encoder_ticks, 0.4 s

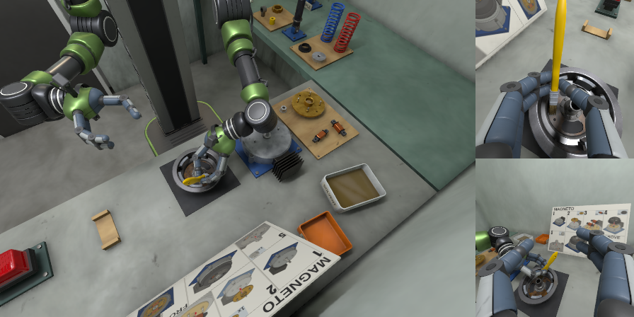R joints 39 -11 113 93 -103 13, 498 -260 261, 91 41 0, 41 -91 0, 65, tips 0 -42 145, 12 41 146, -12 41 146. L joints -18 27 52 63 -89 13, 598 -143 58, 33 -75 -58, -92 -40 0, 5, tips 0 11 145, 12 -11 146, -12 -11 145. Torso joints 666. Base. Camera 884 -219 665, -40 28 -87, 54 84 1
2490,1927,3333,3105,881,2194,65,0,-42,145,12,41,146,-12,41,146,1839,2360,2643,2770,1037,2200,5,0,11,145,12,-11,146,-12,-11,145,666,0,0,2048

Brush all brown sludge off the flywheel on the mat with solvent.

2490,1927,3333,3105,881,2194,65,0,-42,145,12,41,146,-12,41,146,1836,2382,2608,2767,1026,2182,0,0,-10,135,12,8,136,-12,3,139,666,0,0,2048
